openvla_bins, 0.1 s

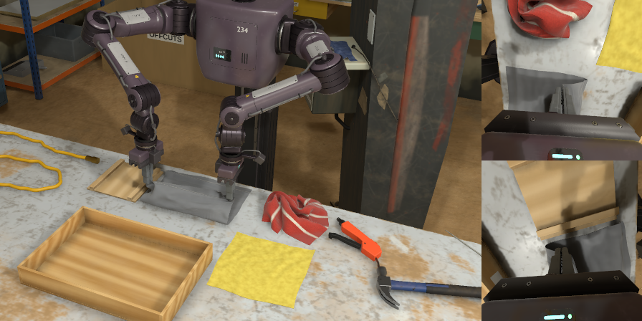R -292 59 1878, -4 85 53, 55 -43 72, 2. L -32 103 1815, -3 85 53, -31 50 -81, 2. Base. Camera 1114, 3 -85 -53

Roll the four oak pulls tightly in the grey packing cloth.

128 130 129 128 129 128 7 128 131 130 128 131 128 9 128 128 128
